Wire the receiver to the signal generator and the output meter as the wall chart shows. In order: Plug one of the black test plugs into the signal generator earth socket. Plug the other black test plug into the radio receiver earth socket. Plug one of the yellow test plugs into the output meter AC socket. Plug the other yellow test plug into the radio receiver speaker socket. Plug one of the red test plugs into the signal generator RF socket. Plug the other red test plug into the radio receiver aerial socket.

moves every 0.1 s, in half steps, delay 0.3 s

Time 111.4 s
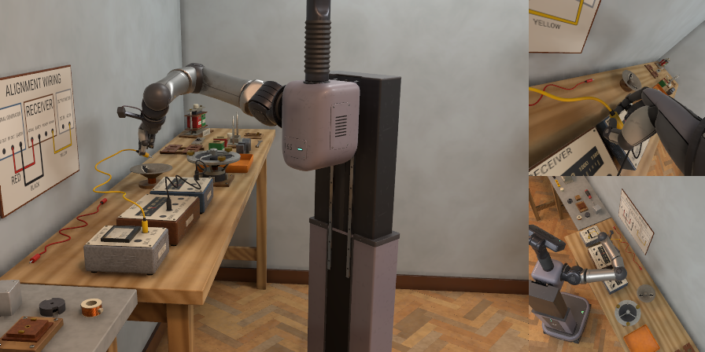C515 R417593644477597496482500598003t515528590i516548591m506538553r492536547e448541694

R561506484513534552500e493412385
R559510485512532554500t501508496i501492495e498420367
R558512483510530556500t501509496i502491495e505430351
R557518484510528556500t501511495i502490494e512446336
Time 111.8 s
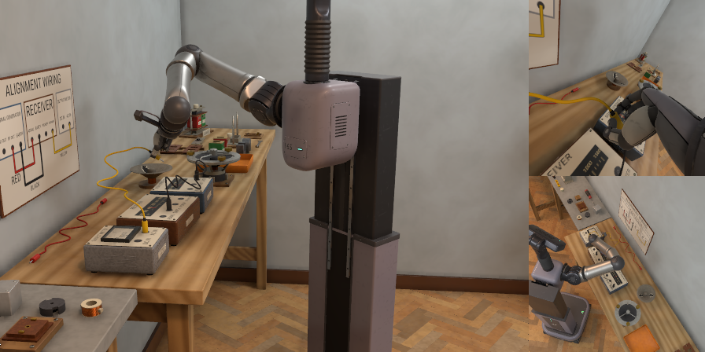C515 R426593643453587512504489599003t515528590i515548591m506538553r492536547e446527679

R557524484509526557500t502512494i503488493e518466325
R551534486508524559500t502513494i503487492e524490319
R542544487508522559500i503487492e522522327
R529554490507520558500
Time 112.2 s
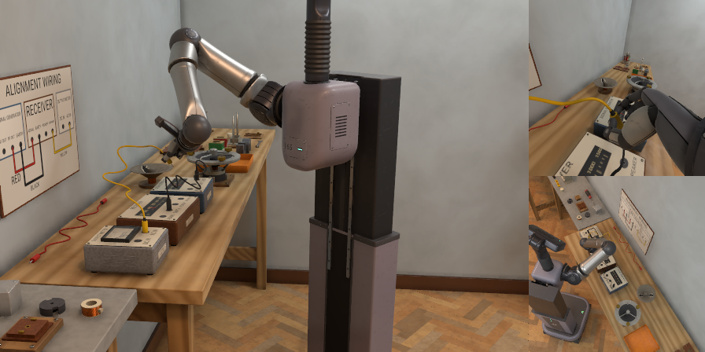C515 R434595641431568526523487596002t515528590i515548591m506538553r492536547e448517654

R522558493505516552500
R514556496503512537500t501509496i502491494
R509550499501506523500t501505498i501494497m500500499
R506534498
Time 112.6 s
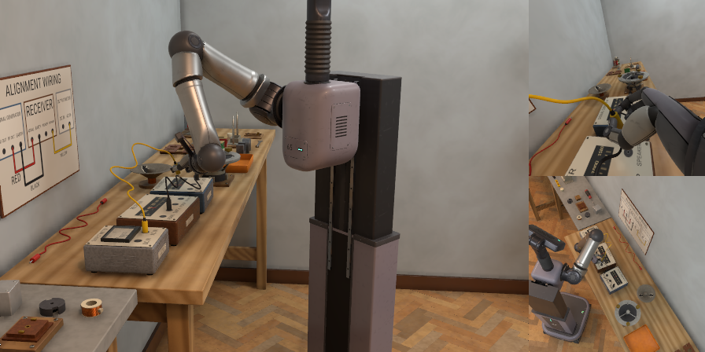C515 R439602639417541537538493592002t515528590i515548591m506538553r492536547e450523628

R504520499
hold
hold
hold
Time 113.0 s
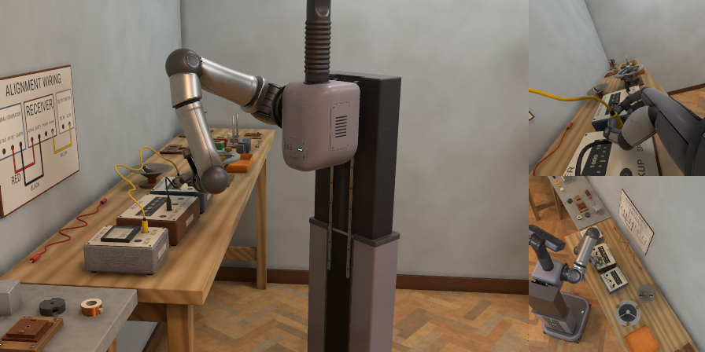C515 R440609639414532539541496591003t515527590i515548591m506538552r492536547e450531621

hold
R503506501499500506500
R506514501499500510500
R506522501499500513500
R506522501501500512500t500507497
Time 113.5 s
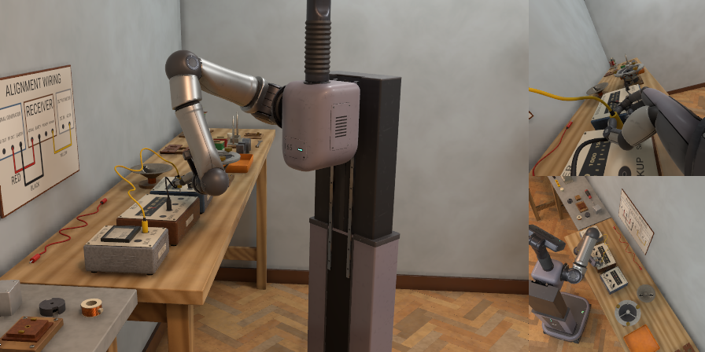C515 R440609639414532539541497591003t515527590i515548591m506538552r492536547e450531621

R503518501
R503512501
R503510501
R503508501
